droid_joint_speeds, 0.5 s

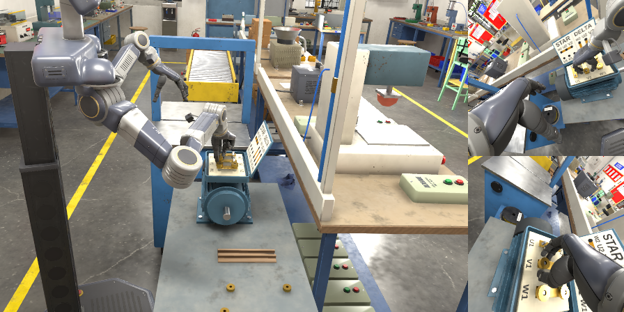R joints 43 63 -83 98 64 -64 -1, 495 -77 993, -1 -1 -100, 63 78 -1, 30, tips 15 25 124, 24 70 125, 6 69 125, -10 41 61, -22 40 55. L joints -88 81 51 130 -85 -96 -36, 351 88 1182, 0 0 -100, -100 0 0, 96, tips 15 12 123, 21 -106 124, 4 -106 125, -13 -107 122, -28 -104 102. Torso joints 660. Base. Camera 10 -1350 1631, 36 83 -42, 93 -37 5

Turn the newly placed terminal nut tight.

[-0.50, 0.19, 0.24, -0.97, 1.12, -0.75, -2.37, 0.70, 0.000, 0.004, 0.000, 0.000, -0.004, 0.000, 0.000, -0.003, 0.000, 0.000, 0.000, 0.009, 0.001, -0.001, 0.005, 0.00, 0.00, 0.00, 0.00, 0.00, 0.00, 0.00, 0.00, 0.000, 0.000, 0.000, 0.000, 0.000, 0.000, 0.000, 0.000, 0.000, 0.000, 0.000, 0.000, 0.000, 0.000, 0.000, 0.001, 0.000, 0.000, 0.000]
